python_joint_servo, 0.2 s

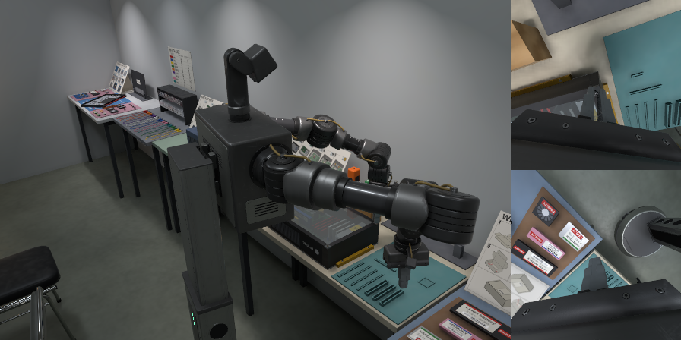R joints 94 61 -113 130 -73 -11 87, 369 -371 231, 0 0 -100, -94 33 0, 0. L joints 78 -4 -116 39 -65 11 121, 621 92 119, 0 0 -100, -31 -95 0, 8. Torso joints 881. Base. Camera -323 -1131 1054, 31 85 -42, 93 -37 -7
right.servo_j([1.636, 1.059, -1.977, 2.268, -1.274, -0.197, 1.512])
right.gripper.move(0.000)
left.servo_j([1.363, -0.068, -2.022, 0.689, -1.127, 0.187, 2.107])
left.gripper.move(0.008)
torso.move(0.881)
base.move(0.000, 0.000, 0.000)

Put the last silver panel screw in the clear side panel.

right.servo_j([1.636, 1.059, -1.977, 2.268, -1.274, -0.196, 1.512])
left.servo_j([1.361, -0.070, -2.024, 0.684, -1.127, 0.190, 2.105])
left.gripper.move(0.020)
